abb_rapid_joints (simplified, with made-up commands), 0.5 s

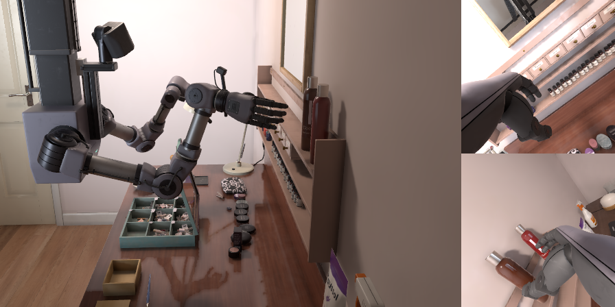R joints 67 -3 93 -28 -80 93, 688 -326 601, 96 20 -17, 20 -98 0, 76, tips 15 1 124, 25 93 126, 5 92 125, -15 93 122, -37 91 108. L joints 34 47 129 43 -89 25, 540 381 393, 42 -3 -91, -91 6 -42, 60, tips 15 -9 124, 24 -84 125, 5 -84 125, -11 -40 66, -27 -38 59. Torso joints 458. Base. Camera 498 -1562 882, 5 95 -32, 100 -5 0
T_ROB_R: MoveAbsJ [66.5,-2.5,93.3,-28.4,-79.7,92.6], v10, fine, tool0;
T_ROB_R: g_MoveTo 76.4;
T_ROB_R: Set_thumb [14.9,1.2,124.3];
T_ROB_R: Set_index [24.7,92.6,125.6];
T_ROB_R: Set_middle [5.0,92.4,125.0];
T_ROB_R: Set_ring [-14.9,92.8,121.9];
T_ROB_R: Set_little [-37.3,91.1,108.4];
T_ROB_L: MoveAbsJ [33.6,47.2,128.6,43.2,-88.7,25.4], v10, fine, tool0;
T_ROB_L: g_MoveTo 59.7;
T_ROB_L: Set_thumb [14.7,-9.5,124.2];
T_ROB_L: Set_index [23.9,-84.4,125.1];
T_ROB_L: Set_middle [5.0,-83.9,125.2];
T_ROB_L: Set_ring [-11.3,-40.0,65.7];
T_ROB_L: Set_little [-27.1,-37.8,59.1];
Set_torso [457.8];
Set_base [0.0,0.0,0.0];

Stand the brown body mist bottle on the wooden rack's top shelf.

T_ROB_R: MoveAbsJ [62.9,-1.0,105.1,-26.4,-87.1,88.8], v150, fine, tool0;
T_ROB_R: g_MoveTo 79.5;
T_ROB_R: Set_thumb [14.9,-0.8,124.2];
T_ROB_R: Set_index [24.3,94.1,125.6];
T_ROB_R: Set_middle [5.0,94.0,125.0];
T_ROB_R: Set_ring [-14.6,94.4,121.8];
T_ROB_R: Set_little [-37.5,92.6,108.0];
T_ROB_L: MoveAbsJ [33.6,47.2,128.6,43.1,-88.7,25.4], v10, fine, tool0;
T_ROB_L: g_MoveTo 60.0;
T_ROB_L: Set_thumb [14.8,-9.3,124.2];
T_ROB_L: Set_index [24.0,-84.1,125.1];
T_ROB_L: Set_middle [5.0,-84.1,125.2];
T_ROB_L: Set_ring [-11.4,-40.0,65.8];
T_ROB_L: Set_little [-27.1,-37.7,59.0];
Set_base [-0.1,-0.1,0.0];
